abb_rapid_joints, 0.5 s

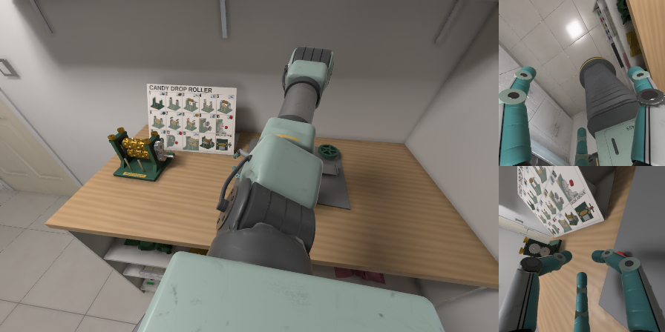R joints 27 110 -116 127 96 91 130, 179 -639 85, 75 -54 -38, -35 16 -92, 36, tips 0 -26 147, 23 13 147, -23 13 146. L joints 129 10 -94 75 -99 128 -68, 452 11 433, 0 0 -100, 0 -100 0, 142, tips 0 82 147, 71 -41 147, -71 -41 147. Torso joints 402. Base. Head -80 42. Camera 38 -85 584, 13 -73 -67, -98 -18 0
T_ROB_R: MoveAbsJ [26.6,110.0,-116.4,126.8,96.4,90.7,130.4], vmax, fine, tool0;
T_ROB_R: g_MoveTo 36.0;
T_ROB_R: Set_thumb [0.0,-25.9,146.6];
T_ROB_R: Set_index [22.6,12.9,146.7];
T_ROB_R: Set_middle [-22.5,13.0,146.1];
T_ROB_L: MoveAbsJ [128.8,10.3,-93.7,75.4,-99.4,128.3,-68.0], vmax, fine, tool0;
T_ROB_L: g_MoveTo 142.1;
T_ROB_L: Set_thumb [0.0,82.0,146.6];
T_ROB_L: Set_index [71.1,-41.0,146.5];
T_ROB_L: Set_middle [-71.1,-41.0,146.5];
Set_torso [402.1];
Set_base [0.0,0.0,0.0];
Set_head [-79.9,42.1];

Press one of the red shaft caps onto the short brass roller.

T_ROB_R: MoveAbsJ [30.6,108.6,-123.8,130.9,104.9,94.5,132.6], vmax, fine, tool0;
T_ROB_R: g_MoveTo 36.1;
T_ROB_R: Set_thumb [0.0,-25.8,146.2];
T_ROB_R: Set_index [22.2,13.0,146.0];
T_ROB_R: Set_middle [-22.7,13.2,146.2];
Set_base [-0.2,0.1,0.0];
Set_head [-79.8,42.1];
